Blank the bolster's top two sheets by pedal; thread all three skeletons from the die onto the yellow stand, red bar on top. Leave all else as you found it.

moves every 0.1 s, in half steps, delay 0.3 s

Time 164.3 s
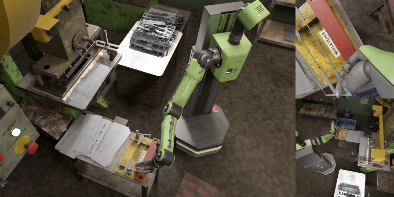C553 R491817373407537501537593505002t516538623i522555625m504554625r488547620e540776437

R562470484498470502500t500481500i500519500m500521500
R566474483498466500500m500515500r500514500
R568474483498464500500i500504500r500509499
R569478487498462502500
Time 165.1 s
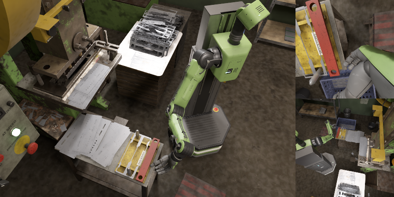C553 R518803365414536464532593516072t515504624i521590625m504590625r488591621e545785442

R569474510495464503500
R566472515495466503500
R560474518495468503500
R548478516495474503500
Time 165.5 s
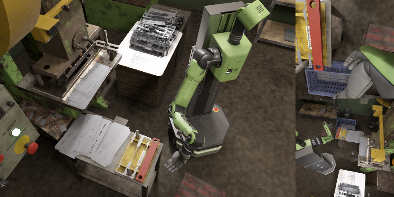C553 R532798365425533443526594521072t515503624i521590626m504590625r488591621e548789446

R536484512496482501500
R519490507498490502500
R506498503
R500502500500500500500
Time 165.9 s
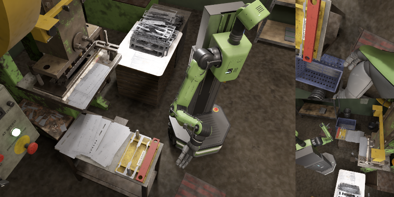C553 R545792368440529426518596522072t515503624i521590626m504590625r488591621e551794450

hold
R500500500
hold
hold
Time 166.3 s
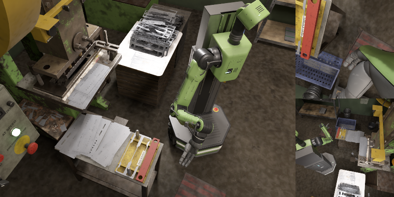C553 R548791368443528423517596522072t515503624i521590626m504590625r488591621e551795451

hold
B501500495
B502500487
B503500477
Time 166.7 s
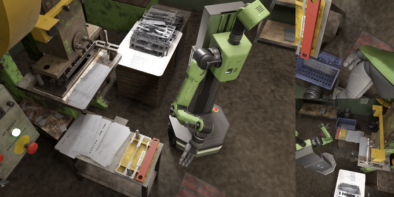C553 R548791368443528423517596522072t515503624i521590626m504590625r488591621e551795451

R498500502 B504500470
B506500462
B507500455
B507500448
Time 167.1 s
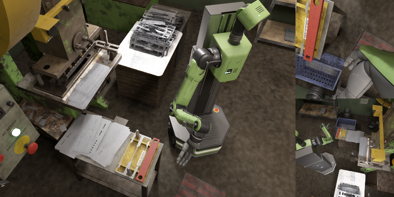C553 R543791370440528425518596522072t515503624i521590626m504590625r488591621e549794452

B508500443
R498500502 B509499438
B510499432
R498500500500500500500 B511499427
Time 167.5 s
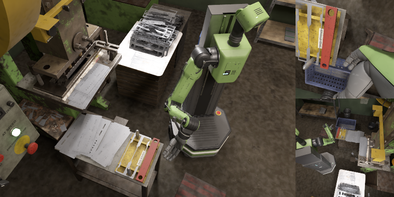C553 R525791379431528433520596519072t515503624i521590626m504590625r488591621e542794460

R500498502 B511499424
B511499421
B512499419
B513499417
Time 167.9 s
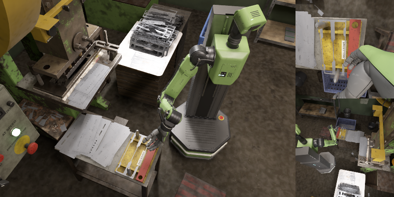C553 R499791397419528449523596515072t515503624i521590626m504590625r488591621e532794472

B512499416
B512499416
R500500502 B512499417
B512499419
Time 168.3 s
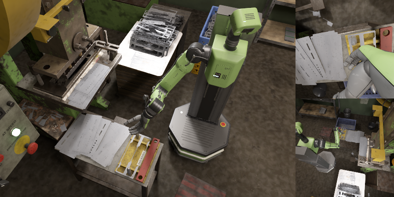C553 R474791424409528470526596509072t515503624i521590626m504590625r488591621e524794490

B511499421
B511499424
B511499428
B510499433
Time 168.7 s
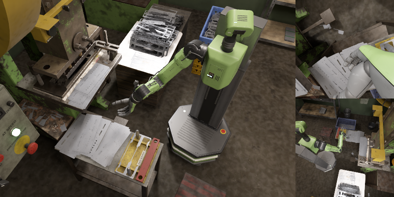C553 R454791462404528496528596501072t515503624i521590626m504590625r488591621e520794514

B509499439
R500498500 B508499444
B507499450
B506499457
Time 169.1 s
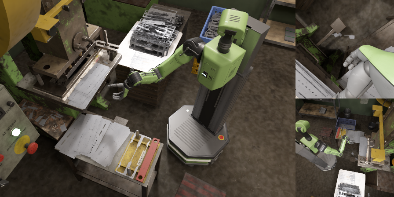C553 R447791490405528514527596496072t515503624i521590626m504590625r488591621e522794526

B505499464
R500500498 B504500472
B503500479
B502500487
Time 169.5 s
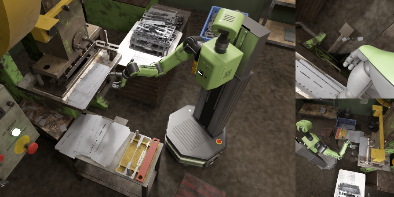C553 R445791514408528529526596492072t515503624i521590626m504590625r488591621e524794538

hold
hold
hold
hold
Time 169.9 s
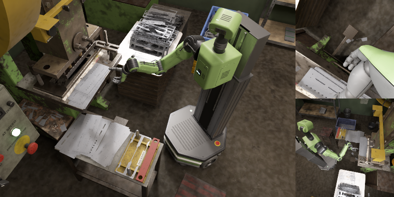C553 R446791524411528535526596490072t515503624i521590626m504590625r488591621e526794543

R479516492499500496500
R458534483496500489500
R444550470494498487500
R439556465494498485500
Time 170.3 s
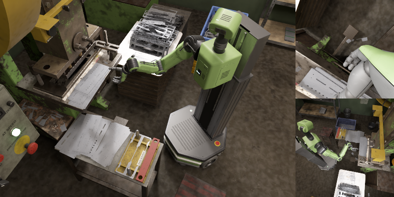C553 R446791524411528535526596490072t515503624i521590626m504590625r488591621e526794543

R438550471494498485500
R436538481496500489500
R436522497497504493500
R439510510499506496500
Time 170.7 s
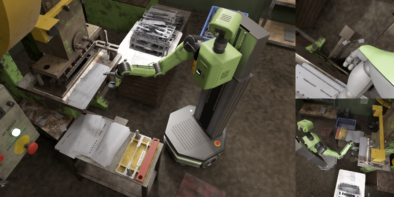C553 R433803518414539533536592486072t515503624i521590626m504590625r488591621e519791531

R453508514498504498500
R470514511500504500500
R485524508500502500500
R495532503500498500500
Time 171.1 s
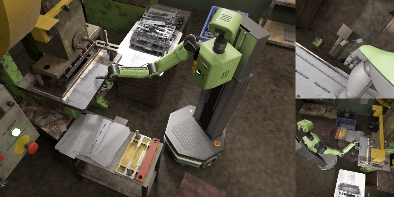C553 R420808519417544535540590483072t515503624i521590626m504590625r488591621e511784527

R500540500
R502546500t500506501
R507540497t500511501
R513534494t501516501
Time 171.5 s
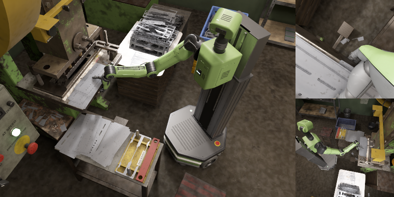C553 R417811520417543535539590483077t515498624i521590626m504590625r488591621e511784527

R518528489499498492500t502522502
R524526488t502525502
R529528487t502528501
R529528487t501531500
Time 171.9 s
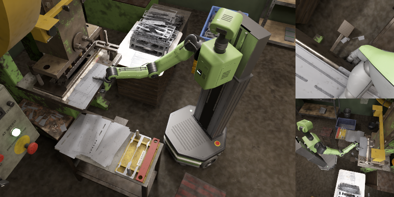C553 R418813520415541535537591483087t514488622i521590626m504590625r488591621e513786528

R529528487501498494500t501534500
R530530489501498492500t500535499
R530530489501498492500t500534498
R526524490t499534498
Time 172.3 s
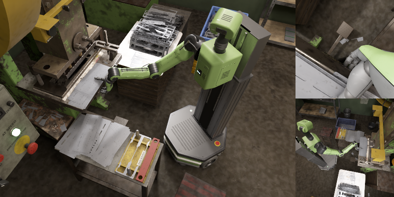C553 R422813518415541534538591483086t516490623i521590626m504590625r488591621e515788528

R521508494501498494500t499534498
R515490494t498533497
R511476496503498496500
R509470497502498500500t499525497
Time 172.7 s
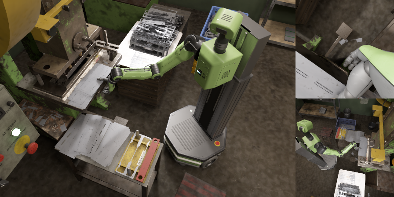C553 R426811517414541532538591484079t516496624i521590626m504590625r488591621e518791529

R506480499t500517498
Rt500507500
Rt501500501
Rt501495502
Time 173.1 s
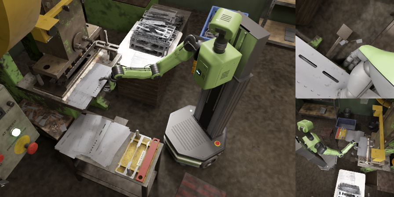C553 R428805516414540531538592486054t514521622i521590626m504590625r488591621e518790529

Rt501492502
R500500500t501489501
Rt500487501
Rt500489500
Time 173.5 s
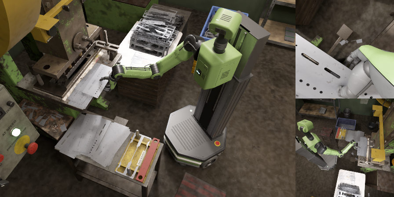C553 R428805516414540531538592486054t514521623i521590626m504590625r488591621e518790529

Rt500492500
hold
hold
hold
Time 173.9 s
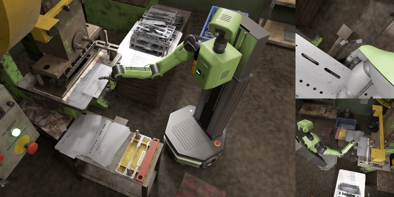C553 R428805516414540531538591486069t515506625i521590626m504590625r488591621e518790529

hold
hold
hold
hold
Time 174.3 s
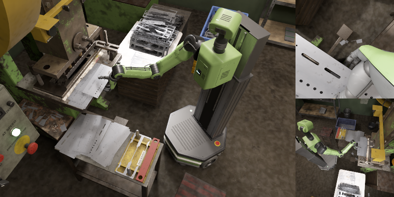C553 R428805516414540531538591486072t515503625i521590626m504590625r488591621e517790529

hold
hold
hold
hold
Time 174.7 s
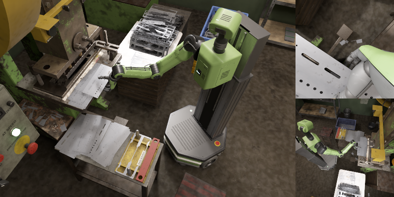C553 R428805516414540531538591486072t515503625i521590626m504590625r488591621e517790529

hold
hold
hold
hold
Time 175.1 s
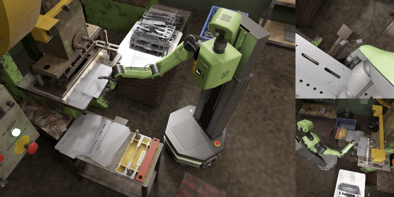C553 R428805516414540531538591486072t515503625i521590626m504590625r488591621e518790529

hold
hold
hold
R500492500500500502500t500498500i500502500m500502500r500502500
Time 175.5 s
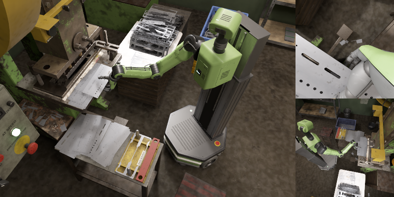C553 R428805516414540531538591486072t515503625i521590626m504590625r488591621e518790529

R502486498
R504484499499500504500
R504488499499498506500
R509494497498496510500
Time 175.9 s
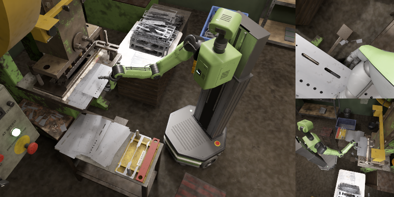C553 R428805516414540531537592486073t515503625i521591626m504591625r488591621e517790529

R513500496498494514500
R519504493497492516500
R524504492497490518500
R524502492497492516500
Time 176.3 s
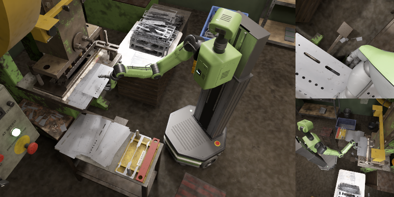C553 R429802516412536530533593486076t515502625i521592626m504592625r488593621e519791531

R519500493496494513500
hold
hold
R500500500
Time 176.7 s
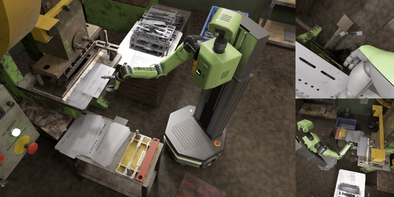C553 R433802514406526523523596485076t515502625i521592626m504592625r488593621e527796535

hold
hold
hold
R500502498500498500500t500503500i500496500m500496500r500495500
